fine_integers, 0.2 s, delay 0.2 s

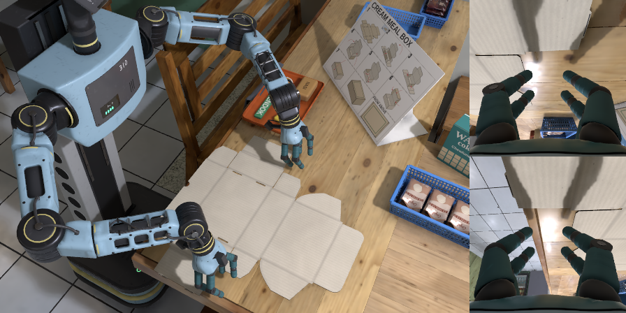R 574 -242 46, 34 -2 -94, 5 100 0, 43, tips 19 -30 131, 19 30 131, -19 30 131, -19 -30 131. L 586 225 45, 34 -1 -94, 4 100 0, 44, tips 19 30 131, 19 -30 131, -19 -30 131, -19 30 131. Base. Camera 850 -695 1139, -30 57 -76, 88 48 1
57428,-24221,4593,710,27927,-138,4343,1858,-2983,13099,1857,2980,13131,-1857,3007,13132,-1857,-3005,13132,58624,22521,4505,619,27906,-91,4418,1857,3016,13101,1857,-3022,13120,-1857,-3023,13120,-1857,3012,13124,0,0,0

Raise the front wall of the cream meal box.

57038,-23846,2152,711,27928,-135,4379,1858,-3005,13041,1857,3047,13136,-1857,3045,13136,-1857,-3043,13137,58453,22851,2028,620,27908,-88,4378,1857,2997,13146,1857,-3018,13154,-1857,-3019,13154,-1857,3009,13158,-2,-1,0
